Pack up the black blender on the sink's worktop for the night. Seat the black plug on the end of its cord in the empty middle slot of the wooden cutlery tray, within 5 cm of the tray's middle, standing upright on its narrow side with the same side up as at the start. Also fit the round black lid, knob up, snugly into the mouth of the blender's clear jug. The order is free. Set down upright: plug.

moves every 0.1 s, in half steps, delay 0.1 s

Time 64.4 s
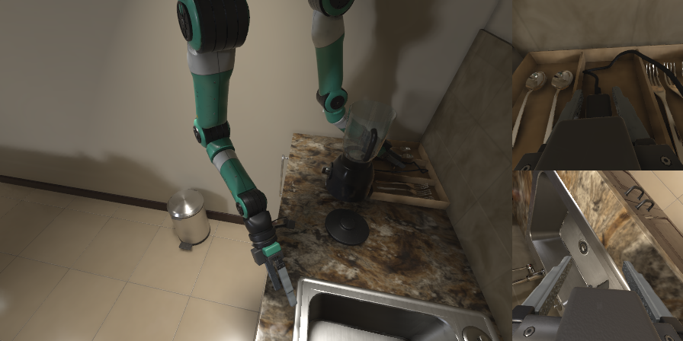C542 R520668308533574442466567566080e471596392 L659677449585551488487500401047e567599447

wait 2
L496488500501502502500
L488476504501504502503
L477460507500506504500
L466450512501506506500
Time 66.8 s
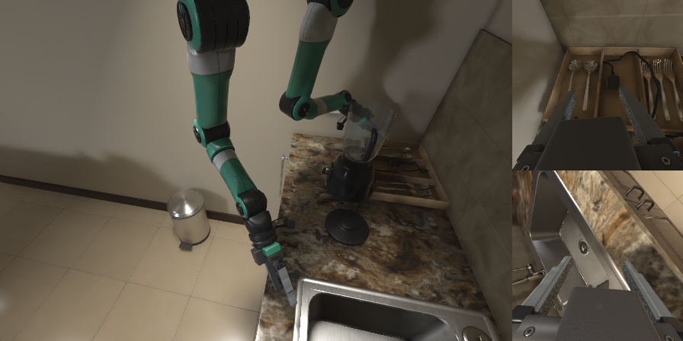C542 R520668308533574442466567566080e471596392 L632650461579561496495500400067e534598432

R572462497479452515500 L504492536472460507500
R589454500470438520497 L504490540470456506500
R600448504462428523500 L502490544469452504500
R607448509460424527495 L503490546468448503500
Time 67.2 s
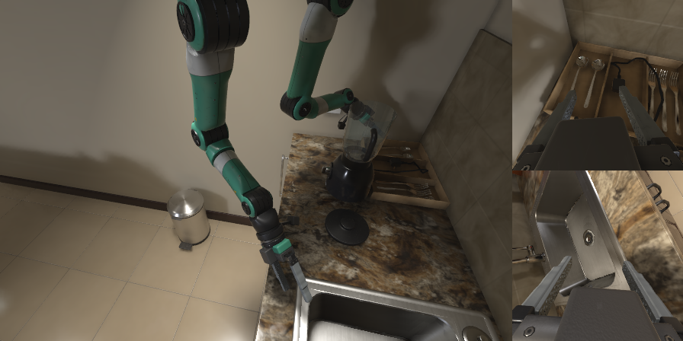C542 R529663308540571443449570551080e470597389 L633649466577564502512488402067e535599432

R607450514456422529500 L502486548467446501500
R605456517455422531500 L504482549468446498500
R600464517453422532500 L503480550469446495500
R597472519452424533500 L503478550470446495500
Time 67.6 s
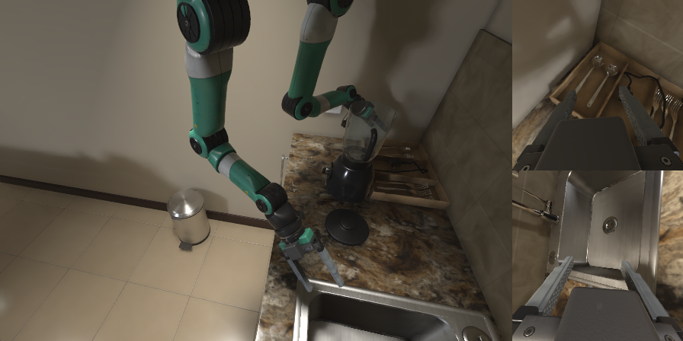C542 R545655309553566446426566508075e470598383 L633647473574566512539471413067e536599434

R596480517450426534500 L501476551471444492500
R595486515448426535497 L501474551472444489500
R597492512447428537500 L501472551473444487500
R600498508447428537500 L500472549474446484500
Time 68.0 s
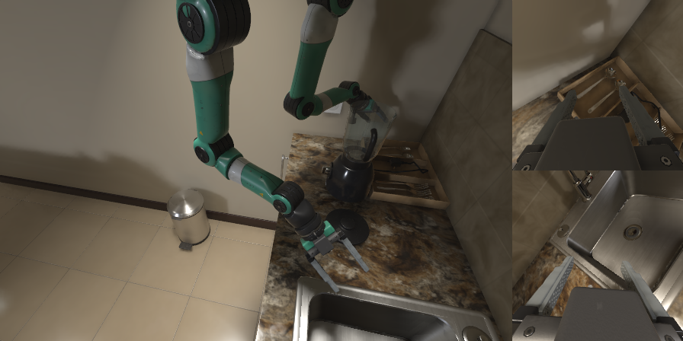C542 R561651312562563453421547460075e474600376 L634643481572566523561457434067e538599435

R604502506449432537500 L498472546476450483500
R601502506452436533500 L498472541479454484500
R587502504462448526500 L498474537481460485500
R567500505471462519500 L500478531485466487500
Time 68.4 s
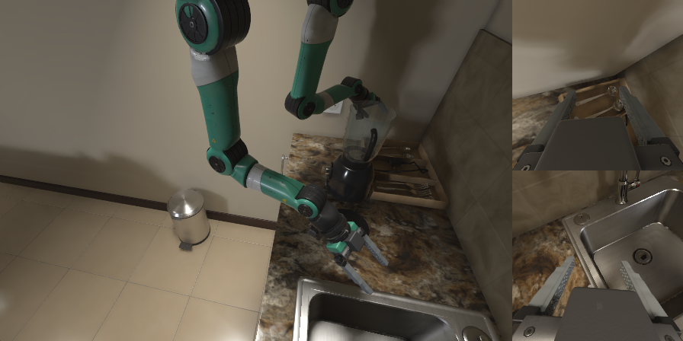C542 R577651312566563459437515423072e485601369 L633639488569564534572444460067e539600436

R541500502484476512500 L499484521490478489500
L499492512495488494500
hold
R500502500500500500500
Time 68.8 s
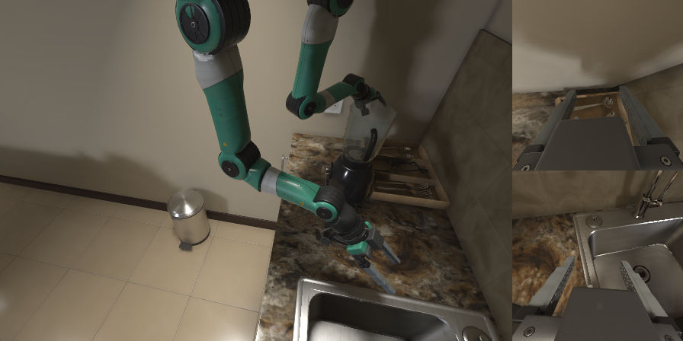C542 R585651313567564463451500413072e492601365 L634636492568562540573437475067e540600436

L500500500
hold
hold
B500497502
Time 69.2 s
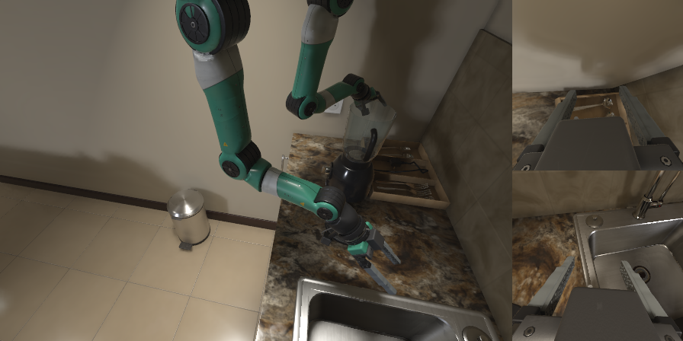C542 R586651313567564463451500413072e492601365 L633636493567562540573436475067e540600436

B500488509
B499475519
B499462529
B499451538
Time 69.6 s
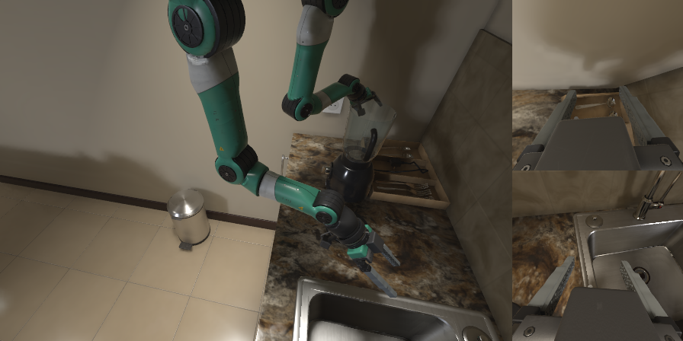C542 R584651311568564465454500411072e489601361 L626636492566562542574436478067e536600433

B500443545
B500437549
B500434551
B500434551
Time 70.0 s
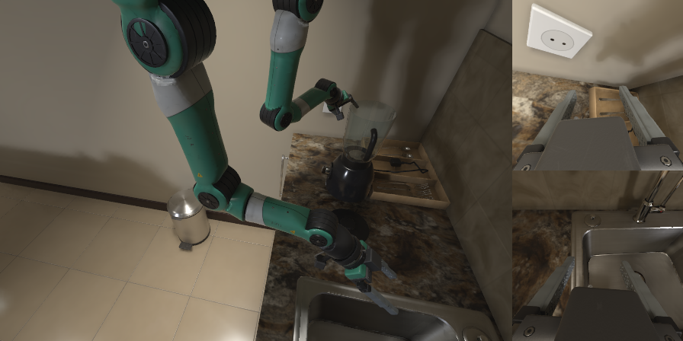C542 R580651302572564474466500406072e480601341 L598636487560562550576436488067e517600419

B500437549
B500443545
B500452538
B500463529
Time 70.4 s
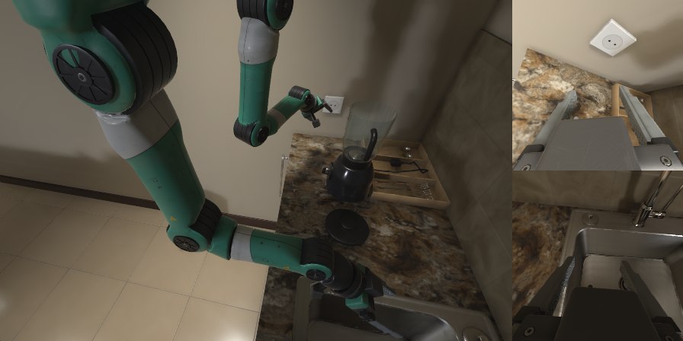C542 R577651292575564484480500402072e473601316 L569636478553562558577436498067e498600398

B500475520
B500488510
hold
hold
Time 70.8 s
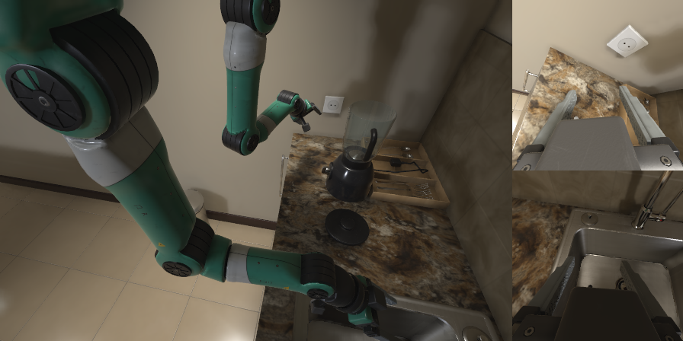C542 R577651288576564488485500401072e471601305 L559636473549562561577436502067e491600388

hold
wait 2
R500502500 L500502500
R500514500e500514500 L500514500e500514500
R500532500e500532500 L500534500e500532500
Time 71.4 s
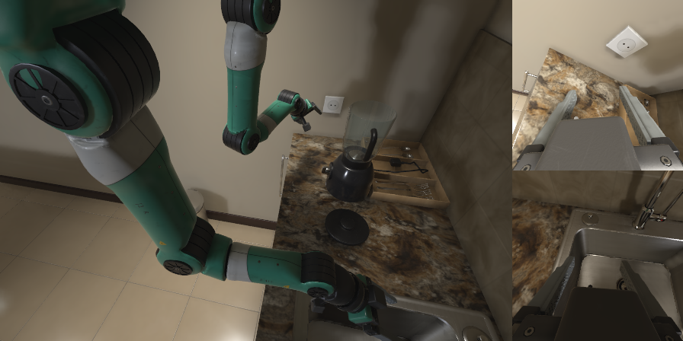C542 R577651289576564488484500401072e471601305 L560636474549562561577436502067e491600389

R500552500e500548500 L500552500e500548500
R500562500e502556499 L500562500e500556500
R500562500e500558500 L500562500e500558500
R500552500e500558500 L500552500e500558500
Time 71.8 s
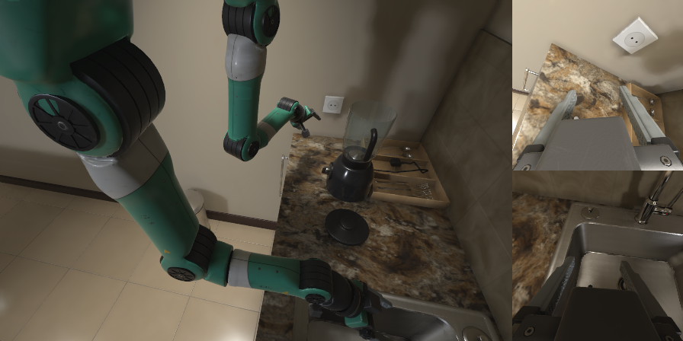C542 R577659289576564488484500401072e471607305 L560644474549562561577437502067e491606389

R500534500e498542501 L500534500e500542500
hold
hold
hold
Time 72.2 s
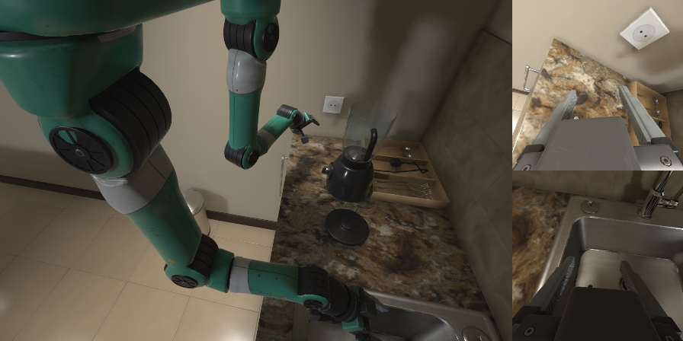C542 R577665289576564488484500401072e471614305 L560649474549562561577436502067e491613389

hold
R507490523500494496500
R516476550500488491500
R526462588499478485500
R531454616498472483500
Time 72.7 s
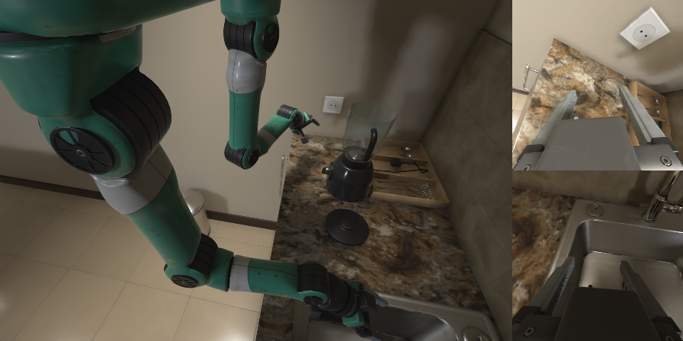C542 R578663293578562491488500401072e471614306 L560650474549562561577436502067e491613389

R532452636500466482500
R528456647501464484500
R522466652501464488500
R513476657501464493500
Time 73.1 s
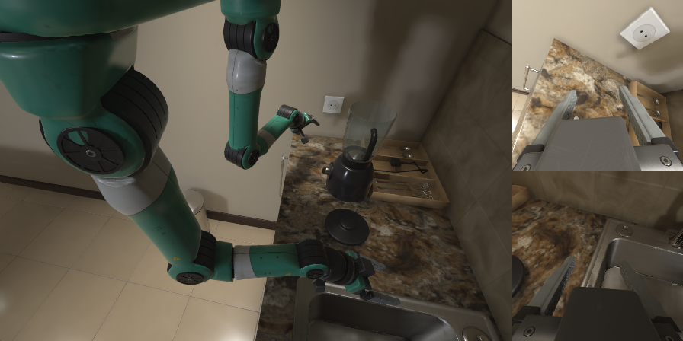C542 R583656314584555504505500400072e471614307 L560650474549562561577436502067e491613389

R502490657501462497500
R491500657501462502500
R476514653500462504500
R462524648500464509500
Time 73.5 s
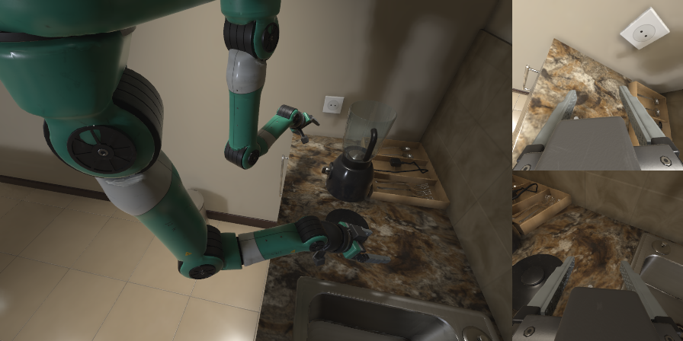C542 R584654338582554520525499403072e474614309 L560650474549562561577436502067e491613389

R447536640497464513500
R436544628496466513500
R439542602495472512500
R449534572496478511500
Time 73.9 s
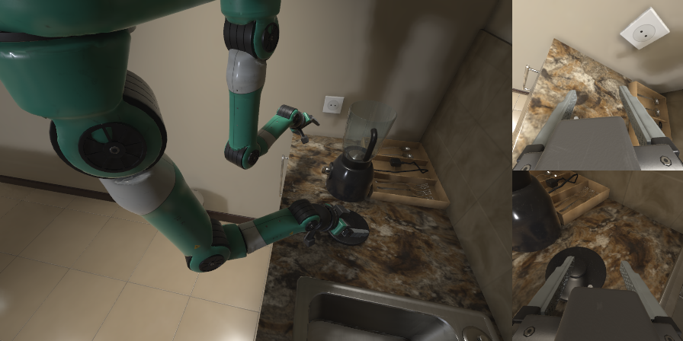C542 R576659360574558534542500409072e476613313 L560650474549562561577436502067e491613389

R469522540
hold
hold
hold
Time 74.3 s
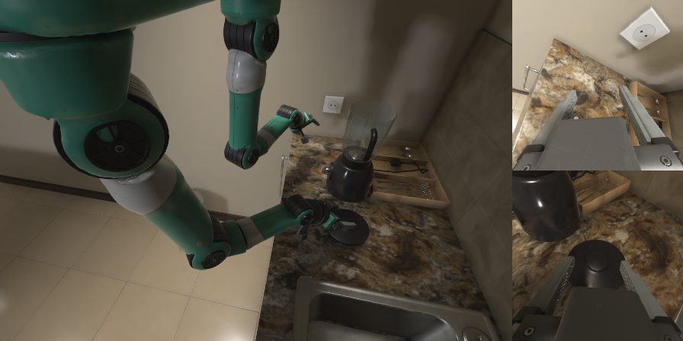C542 R571663367569561538549500413072e476613314 L560650474549562561577436502067e491613389

hold
R509516504
R521532510
R532548515
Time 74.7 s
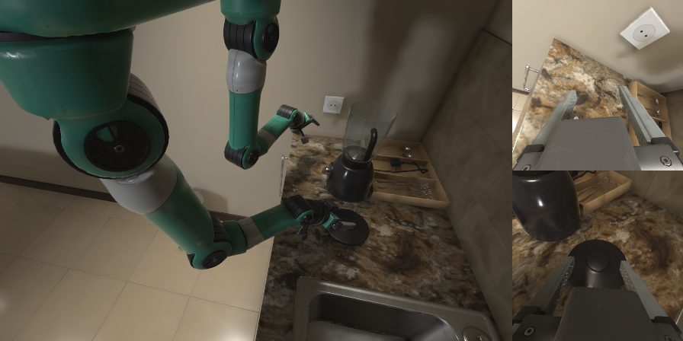C542 R572664367569562539549500413072e476613314 L560650474549562561577436502067e491613389

R538556519
R538556517
R533550517
R528542515
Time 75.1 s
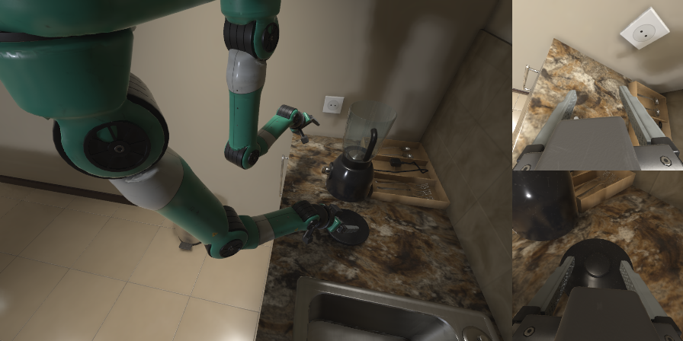C542 R577672370569561539549500413072e484610319 L560650474550562561577436502067e491613389

R521534512
R515522508
hold
R503504501
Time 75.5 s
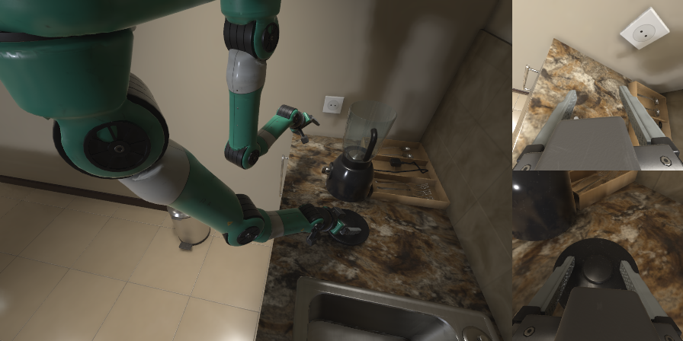C542 R581677372569561539549501413072e493606323 L560650474550562561577436502067e491613389

R500502500498502501460
R500500500498502501460
R500500500500500500460
R500500500500500500460
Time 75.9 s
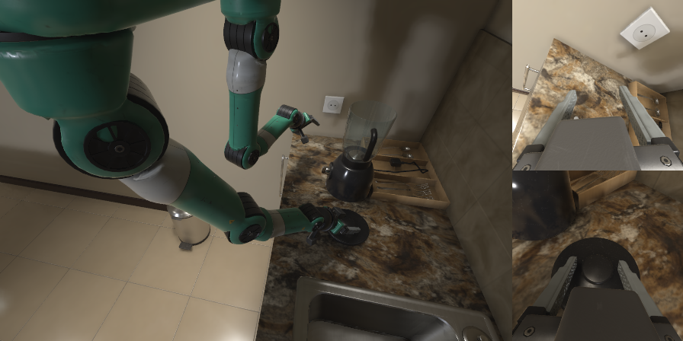C542 R581678372569562538548500412058e494606324 L560650474549562561577436502067e491613389

R500500500500500500460
R500500500500500500490
R500500500500500500490
R500500500500500500490
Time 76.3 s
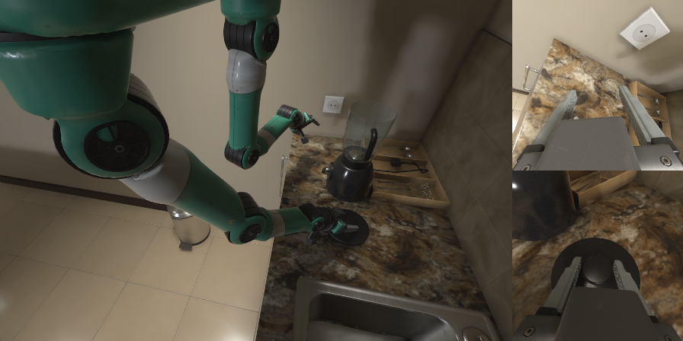C542 R581678372569562538548500412050e494606324 L560650474549562561577436502067e491613389

hold
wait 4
R500496500 L500496500
R500486500e499488498 L500486500e500488500
R500470500e499472498 L500470500e500470500
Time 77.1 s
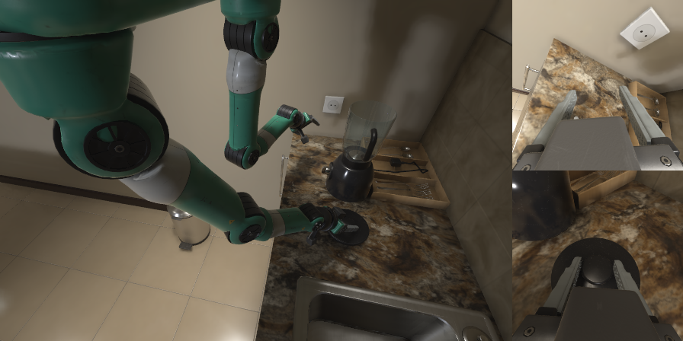C542 R581677372569562538548500412050e494606324 L560649474549562561577436502067e491613389

R500452500e497456499 L500452500e500454500
R500436500e491450496 L500438500e500446500
R500434500e491448496 L500434500e500444500
R500436500e494448496 L500438500e500444500
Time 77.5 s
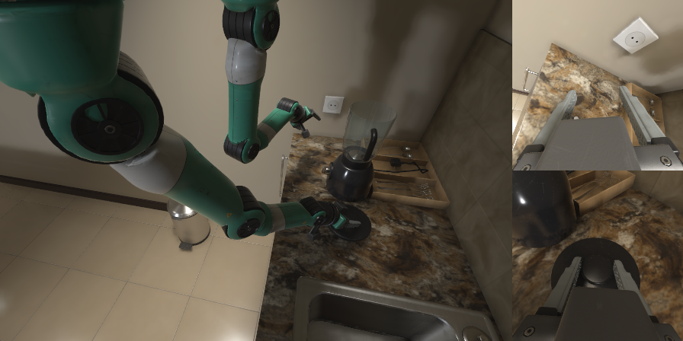C542 R581670372569562538548500412050e493601323 L560642474549562561577436502067e491608389

R500442500e497446499 L500442500e500444500
R500442500e497446499 L500442500e500444500
R500444500e500444500 L500444500e500444500
R500444500e500444500 L500444500e500444500
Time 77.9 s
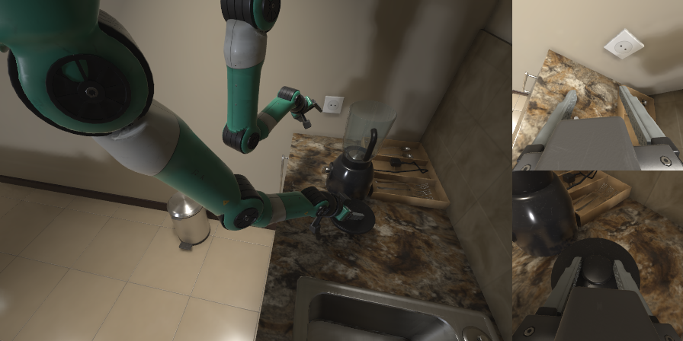C542 R581660372569562538548500412050e492592323 L560632474549562561577436502067e491599389

R500446500e500444500 L500446500e500444500
R500446500e500444500 L500446500e500444500
R500450500e504442503 L500452500e500444500
R500462500e510442506 L500462500e500448500
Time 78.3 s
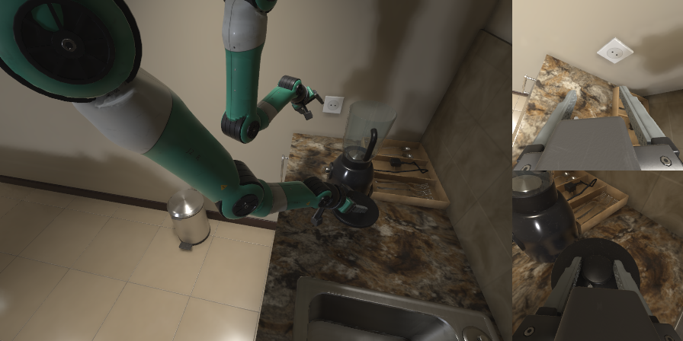C542 R581652372569562538548500412050e492583323 L560623474549562561577436502067e491590389

R500478500e509460504
R500490500
hold
hold
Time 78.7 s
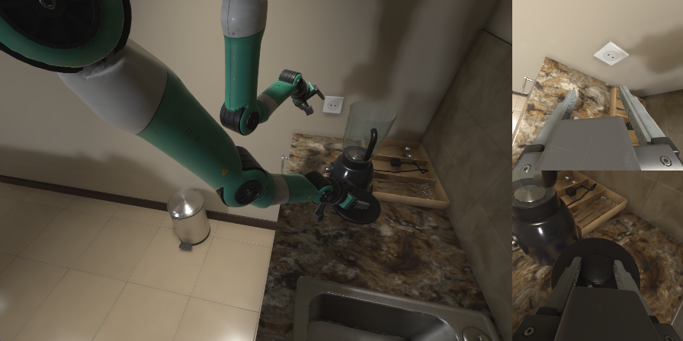C542 R581648372569562538548500412050e494576324 L560620474549562561577436502067e491584389

R505476484503500496500
R511452468504502494500
R521416452505504488500
R526388449506506486500
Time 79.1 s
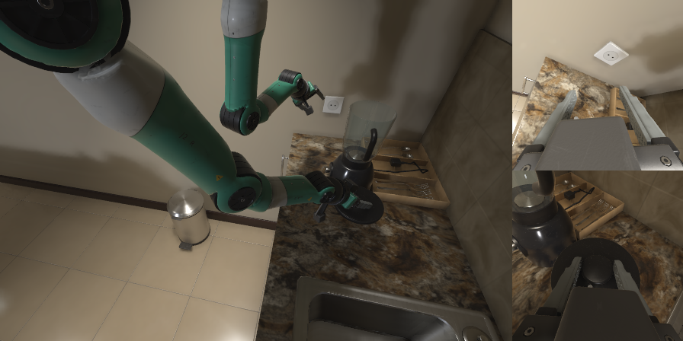C542 R582644369570560538548500412050e491578322 L560620474549562561577436502067e491584389

R530366456507508483500
R530354470509508482500
R530346483509508482500
R530344492509506482500
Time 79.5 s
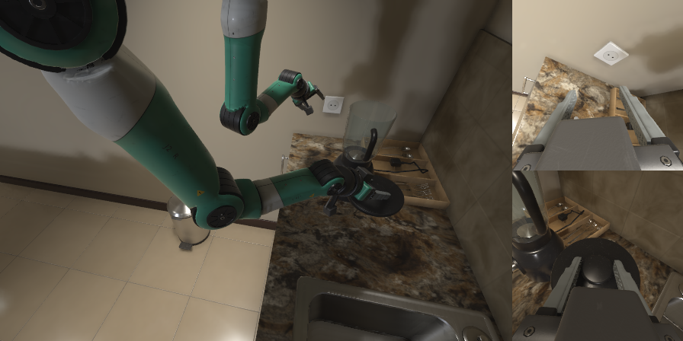C542 R586624363576553538544500410050e484581316 L560620474549562561577436502067e491584389

R529344499509506482500
R528346506510506479500
R527352527510506479500
R524362553508502480500
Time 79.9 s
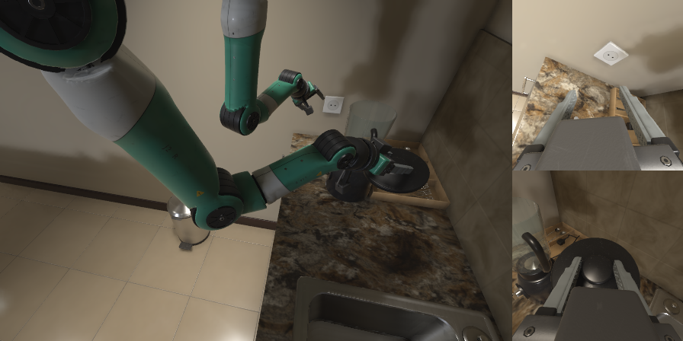C542 R591599362582543537541500409050e484581316 L560620474549562561577436502067e491584389

R519390587504494491500
R511424617498484501500
R504460639493476508500
R499484650492474511500
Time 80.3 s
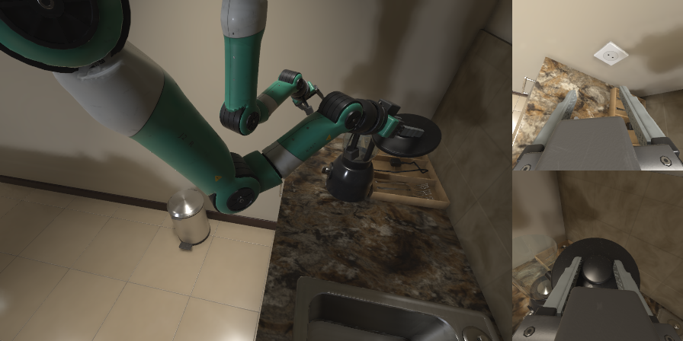C542 R594582376583539541544499410050e491578322 L560620474549562561577436502067e491584389

R496500654489474514500
R494510655489474519500
R494518653487474522500
R494522644484476526500
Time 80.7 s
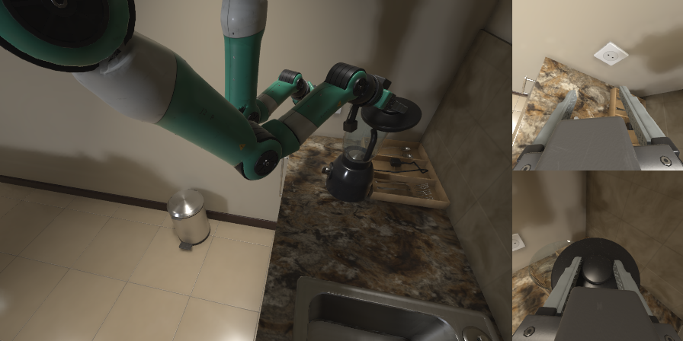C542 R594582400573548549557499418050e500569333 L560620474549562561577436502067e491584389

R492522618483480524500
R493518589487486520500
R495512552491490513500
hold
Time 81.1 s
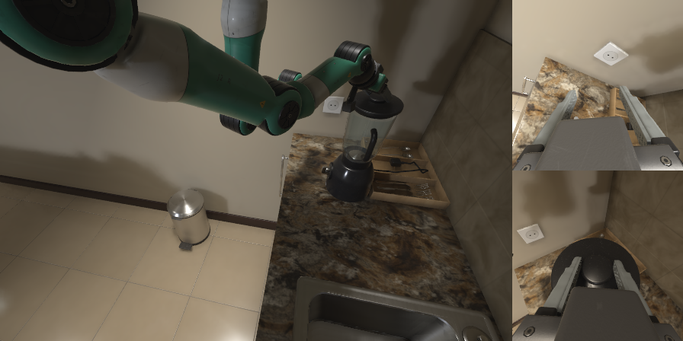C542 R593586419561560552565500424050e509555346 L560620474549562561577436502067e491584389

hold
R498500501500500500500
hold
hold
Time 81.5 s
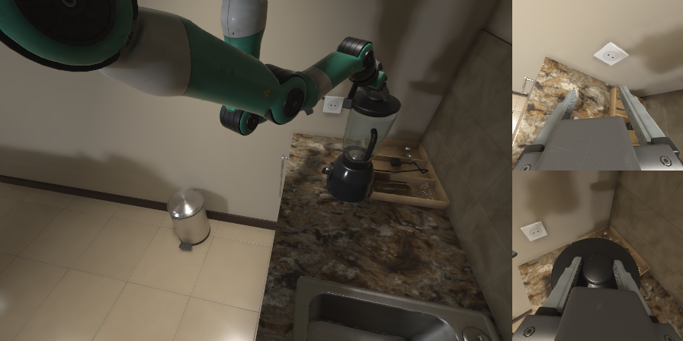C542 R593586421559562552566500425050e511550349 L560620474549562561577436502067e491584389

hold
R508510503
R513520503
R513530503
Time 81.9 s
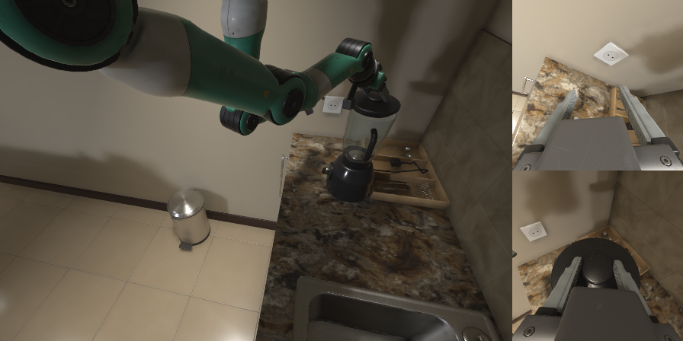C542 R593587421559562552566500425050e510551349 L560620474549562561577436502067e491584389

R507532501
R503532501
R500530500
hold
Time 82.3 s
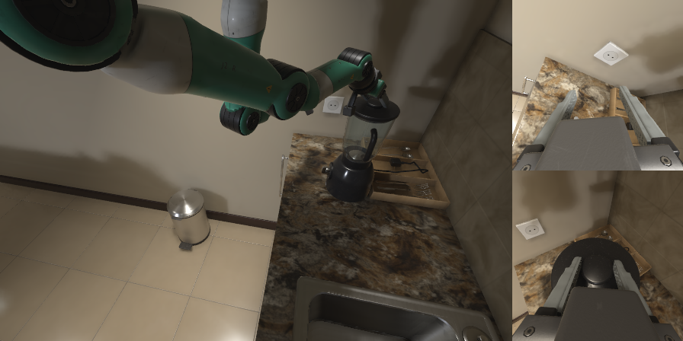C542 R594592421559562552566500425050e512548349 L560620474549562561577436502067e491584389

R497514499
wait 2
R496506497
R496500497499500503520
hold
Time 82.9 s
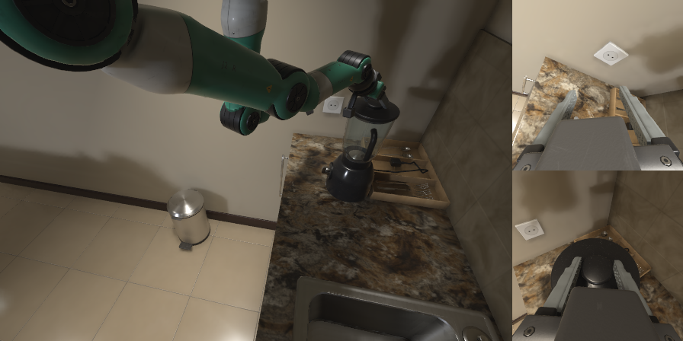C542 R595592421560561552566500425050e512549349 L560620474549562561577436502067e491584389

hold
R500496500
R500494500
R496480497503500496500
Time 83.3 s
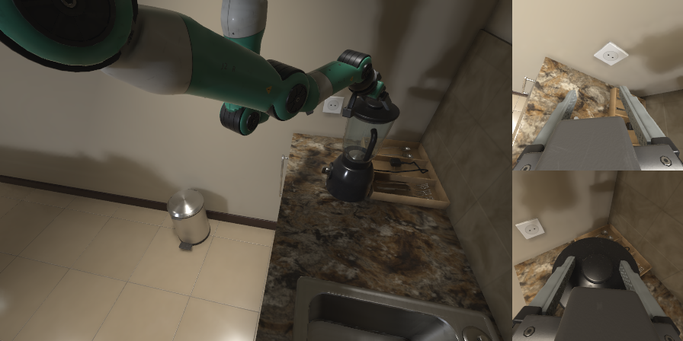C542 R594592421559561552566500425070e512549349 L560620474549562561577436502067e491584389

R489464492505500493500
R472460476510500488500
R455462460513500485500
R437472444515500481500
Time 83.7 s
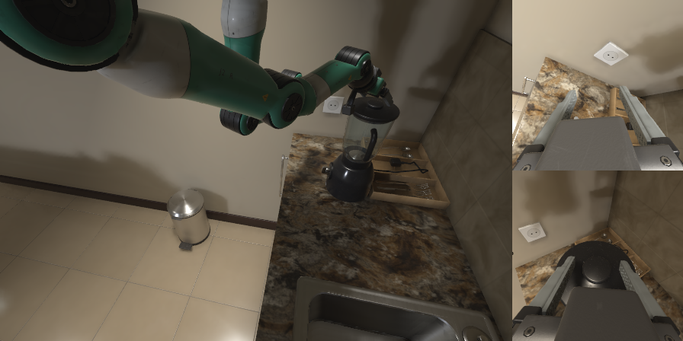C542 R593588420561558554566500425070e509554347 L560620474549562561577436502067e491584389

R429478437517500480500
R436486443514500484500
R448492454512500487500
R471494472
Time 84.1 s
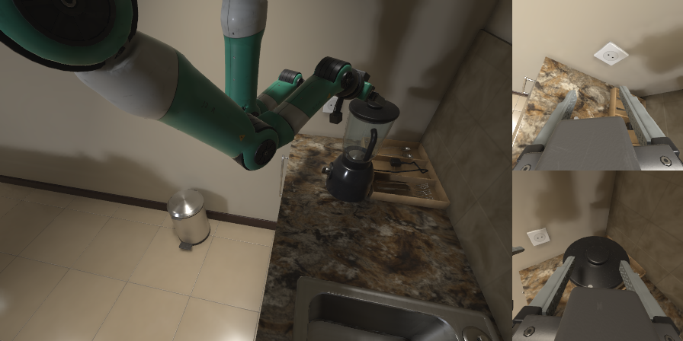C542 R583584411566548558566500425070e497569337 L560620474549562561577437502067e491584389

hold
hold
hold
hold
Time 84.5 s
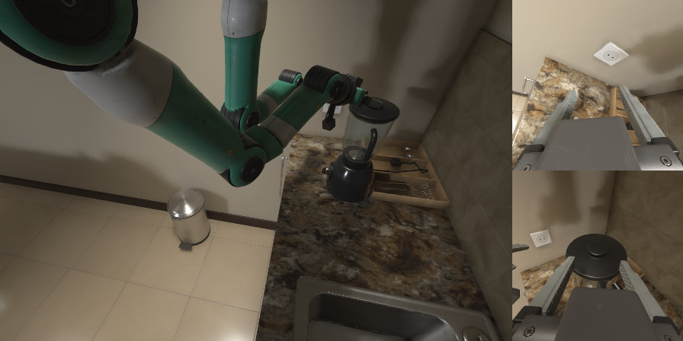C542 R579583408568544559566500425070e493573333 L560620474549562561577436502067e491584389

hold
hold
hold
hold
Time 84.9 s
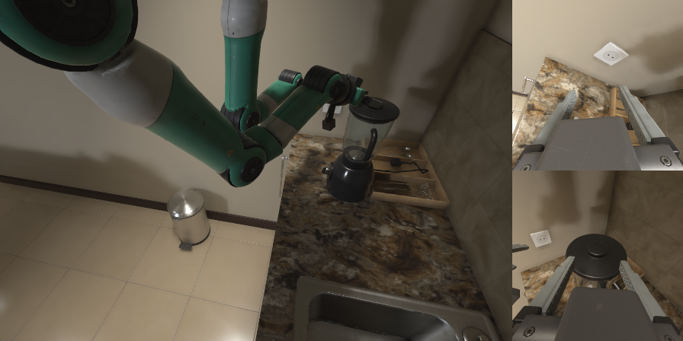C542 R579583408568544559566500425070e493573333 L560620474549562561577436502067e491584389

hold
hold
hold
hold
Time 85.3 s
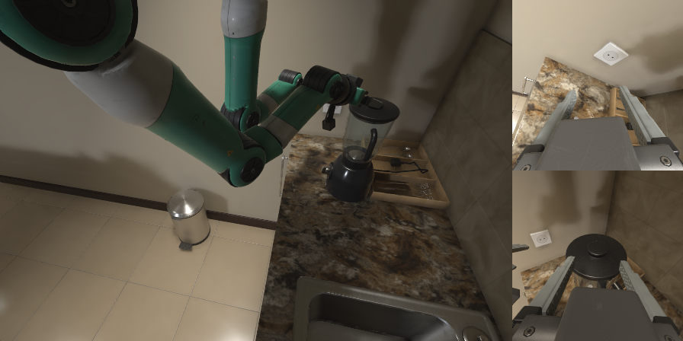C542 R579583408568544559566500425070e493573333 L560620474549562561577436502067e491584389

done
